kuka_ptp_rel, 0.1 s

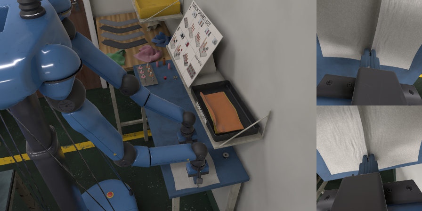R joints 5 16 68 0 -84 -88, 524 -253 13, 0 0 -100, 99 -12 0, 2. L joints -31 41 25 0 -66 -66, 546 -60 14, 0 0 -100, -99 11 0, 3. Torso joints 802. Base. Camera 182 -937 1196, 18 71 -68, 96 -28 -4

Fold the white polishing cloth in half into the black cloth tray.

R: GRIP(2.8)
L: PTP_REL {A1 0.01, A2 -0.07, A3 0.14, A4 0.01, A5 -0.07, A6 -0.01}
L: GRIP(2.7)
